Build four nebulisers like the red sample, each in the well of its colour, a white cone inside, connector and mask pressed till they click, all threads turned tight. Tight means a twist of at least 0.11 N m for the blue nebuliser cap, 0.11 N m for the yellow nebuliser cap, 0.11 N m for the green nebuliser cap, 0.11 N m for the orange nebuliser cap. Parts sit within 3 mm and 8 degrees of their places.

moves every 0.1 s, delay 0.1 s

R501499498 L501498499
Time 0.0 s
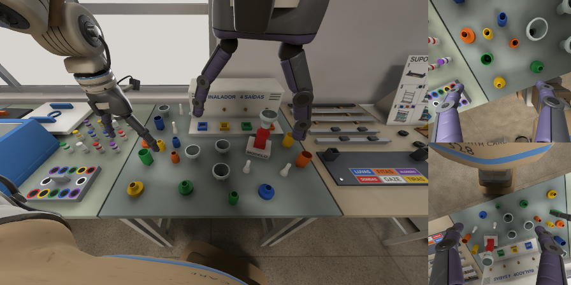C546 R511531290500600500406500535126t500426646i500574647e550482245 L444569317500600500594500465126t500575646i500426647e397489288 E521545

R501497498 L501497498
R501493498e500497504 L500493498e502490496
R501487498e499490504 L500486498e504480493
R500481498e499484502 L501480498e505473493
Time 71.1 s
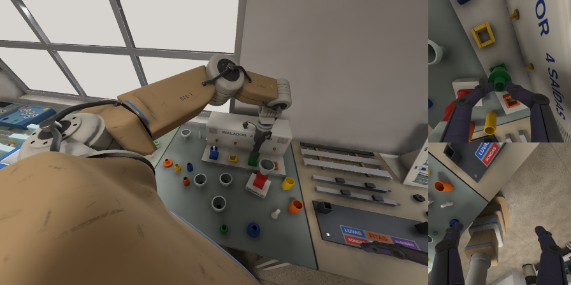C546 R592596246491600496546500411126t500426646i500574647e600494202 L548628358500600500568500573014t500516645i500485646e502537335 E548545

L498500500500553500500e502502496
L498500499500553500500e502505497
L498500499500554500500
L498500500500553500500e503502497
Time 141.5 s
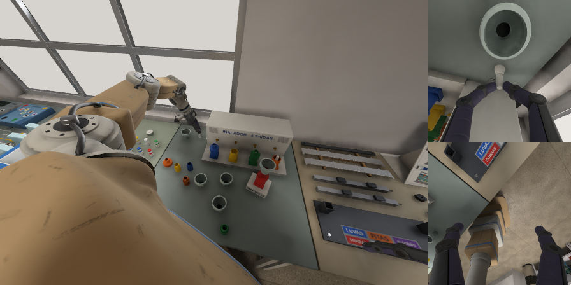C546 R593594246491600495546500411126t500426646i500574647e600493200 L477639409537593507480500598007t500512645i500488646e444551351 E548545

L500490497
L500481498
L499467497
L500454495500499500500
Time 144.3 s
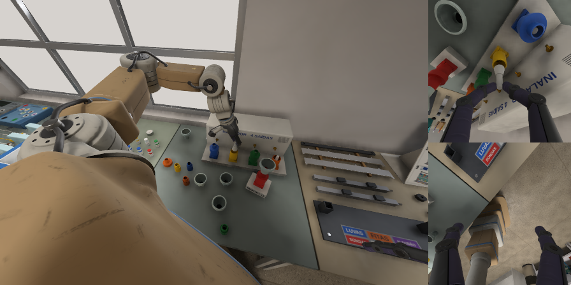C546 R592594246491600495546500411126t500426646i500574647e599492201 L523615363533593517455500589007t500512645i500488646e448538353 E548545

L499505499
L499506498
L500506498
L500509498
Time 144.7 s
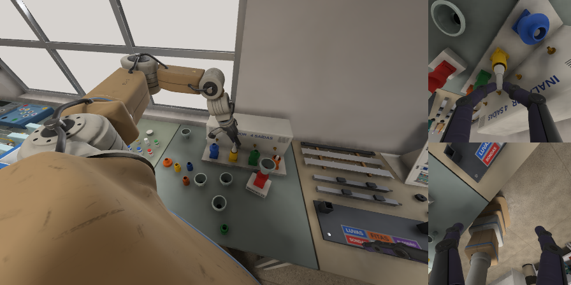C546 R592594246491600495546500411126t500426646i500574647e599492201 L523618363533593517455500589007t500512645i500488646e448540353 E548545

L500513499
L500515499
L500514498
L499512498
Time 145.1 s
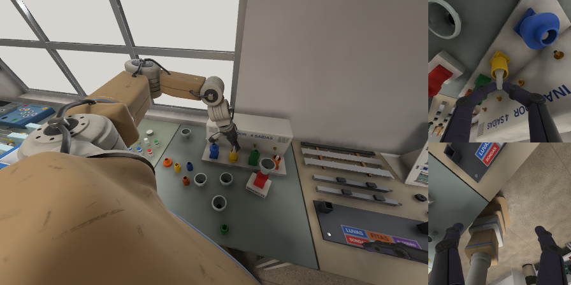C546 R592594246491600495546500411126t500426646i500574647e599492200 L523625363533593517455500589007t500512645i500488646e449543353 E548545

L499510498
L500505499e503502500
L500502499e504499500
hold
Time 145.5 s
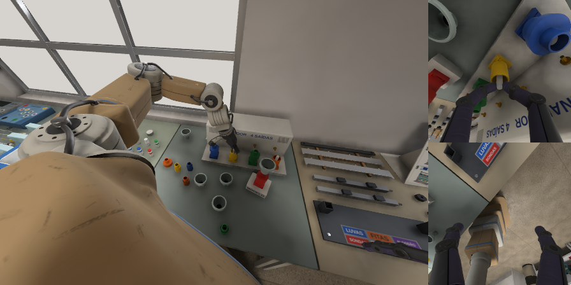C546 R592594246491600495546500411126t500426646i500574647e599493201 L523629363533593517455500589007t500512645i500488646e449544353 E548545

L500499498
hold
hold
Lt500495498i500507497
Lt500499500i500501500
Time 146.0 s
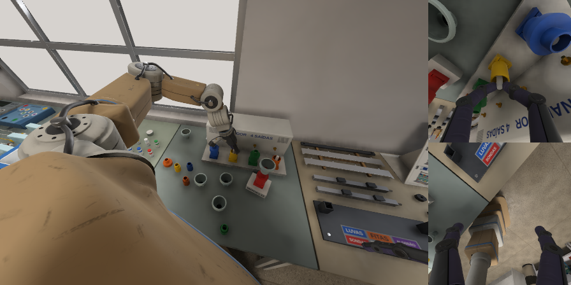C546 R592594246491600495546500411126t500426646i500574647e599493201 L523629363533593517455500589007t500512645i500488646e449544353 E548545

Lt500502500i500498500
Lt500503500i500497500
hold
Li500499500
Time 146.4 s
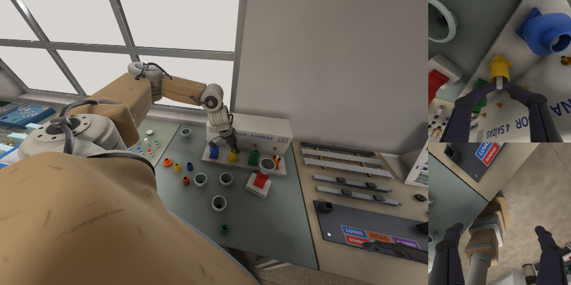C546 R592594246491600495546500411126t500426646i500574647e599493201 L523629363533593517455500589013t500515646i500485646e449544353 E548545

L500495498t500501500i500499500
L500489498t500502500i500499500
L498483493500504499500
L496481484501510499500i500499500
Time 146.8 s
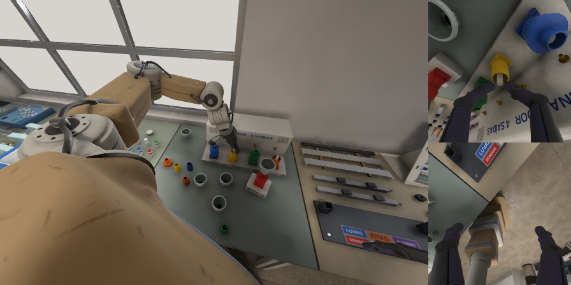C546 R592594246491600495546500411126t500426646i500574647e599493201 L523625362534593516457500590016t500517646i500484646e448543353 E548545

L493485472501518499500t500510500i500489500
L492495461500526498500i500489501
L491502453500531497500
L490505450500534497500
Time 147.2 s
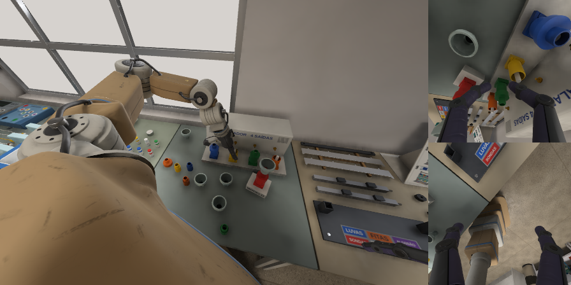C546 R592594246491600495546500411126t500426646i500574647e599493201 L520622346541591504491499600035t500526646i500475647e441543352 E548545

L489506449499534497500i500499500
L490506450499534496500
L491505451498534496500e500502500
L491505450498534497500e509504501
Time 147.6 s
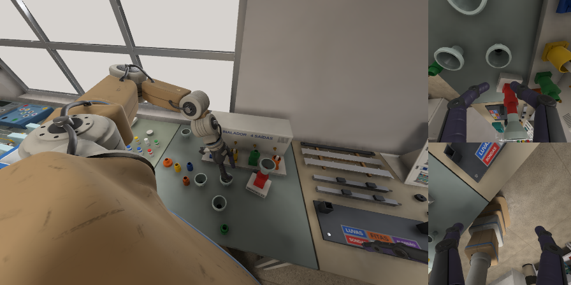C546 R593594246491600495546500411126t500426646i500574647e600493201 L516625324542589481542499591036t500527646i500474647e437545351 E548545

L491505450498534498500e516507502
L491506450498534498500e522507503
L492507450497534498500e529508503
L492506449497534498500e535509502
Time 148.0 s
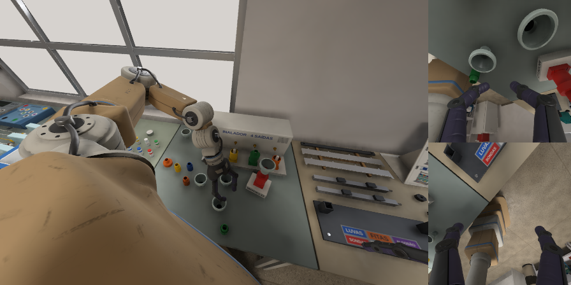C546 R593594246491600495546500411126t500426646i500574647e599493201 L512628302529587460581500559036t500527646i500474647e446548352 E548545

L492506453497531499500
L494507462497525500500
L496509473498518500500
L497511485499510499500
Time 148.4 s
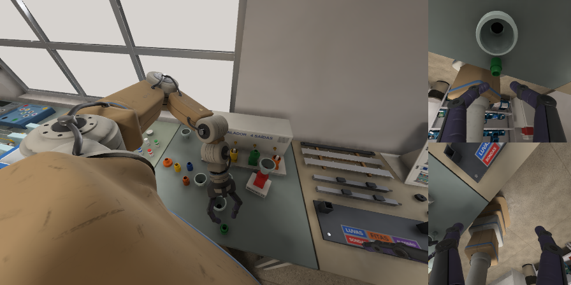C546 R592594246491600495546500411126t500426646i500574647e599493201 L509632285512585449597500523036t500527646i500474647e460552352 E548545

L498510494
L499506498
L500503499
hold
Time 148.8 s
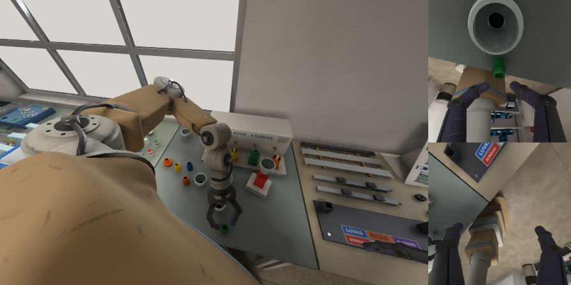C546 R592594246491600496546500411126t500426646i500574647e599493201 L509636284511585448598500521036t500527646i500474647e462555351 E548545

hold
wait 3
L500499500
hold
L499499500
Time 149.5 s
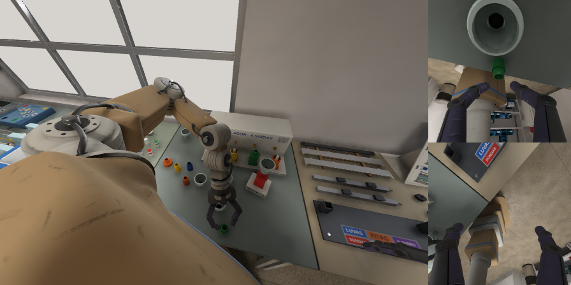C546 R592594246491600496546500411126t500426646i500574647e599493201 L509636284511585448598500521036t500527646i500474647e462555351 E548545

hold
hold
L499502498
L499506498500501501500
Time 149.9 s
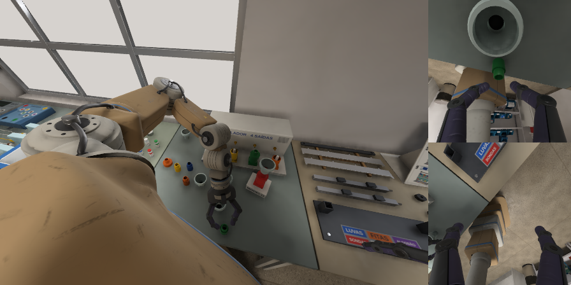C546 R592594246491600496546500411126t500426646i500574647e599493201 L509636284511585448598500521036t500527646i500474647e461555351 E548545

L499509499
L499511499t500496500i500504500
L499510499t500496499i500508498
L500507499t500497500i500505500
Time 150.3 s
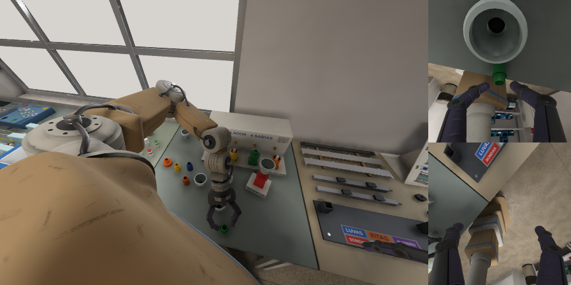C546 R592594246491600496546500411126t500426646i500574647e599493201 L508641284510585448598501520033t500525646i500475647e462558350 E548545

Lt500496500i500505500
Lt500497501i500503501
L499499499t500497500i500504500
Lt500496500i500505500
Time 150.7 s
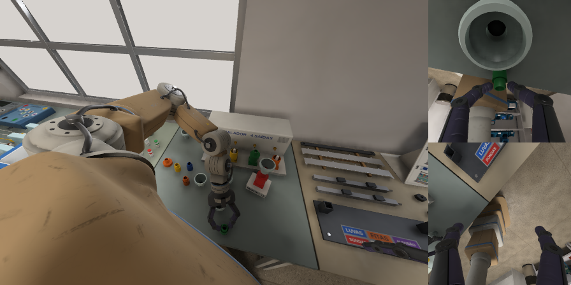C546 R592594246491600496546500411126t500426646i500574647e599493201 L508642284510585448598501520023t500521646i500481647e462559350 E548545

Lt500496500i500505500
Lt500499500i500502499
Lt500492497i500513494
Lt500484493i500524488
